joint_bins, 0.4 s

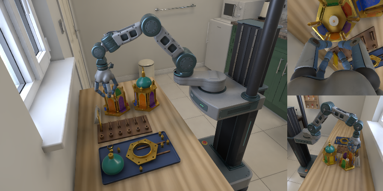R joints 28 -17 34 84 0 62 -111, 644 -165 168, 0 0 -100, -16 99 0, 32, tips 0 -26 157, 26 0 157, 0 26 157, -26 0 158. Torso joints 583. Base. Camera 664 800 730, -20 -82 -54, -96 28 -7

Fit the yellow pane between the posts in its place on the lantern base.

110 137 135 113 128 136 194 51 128 128 128 128 128 128 128 128 128 128 128 128 128 128 128 128
